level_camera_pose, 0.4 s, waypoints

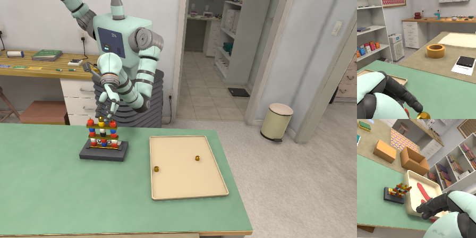R -503 62 917, 0 100 0, -56 0 -83, 81, tips 13 -10 103, 18 89 104, 3 90 105. L -221 383 589, -38 76 -52, -81 0 59, 14, tips 12 -21 105, 13 -58 105, 6 -37 58. Base. Camera 536, 5 53 85, 100 -9 0
R374516479500600500444500417081t500500500i500500500m500500500 L445596397462576448419500559014t500500500i500500500m500500500 B500500500

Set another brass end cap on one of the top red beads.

R374515479 L448590401462576448419500559016t500501499m499500504
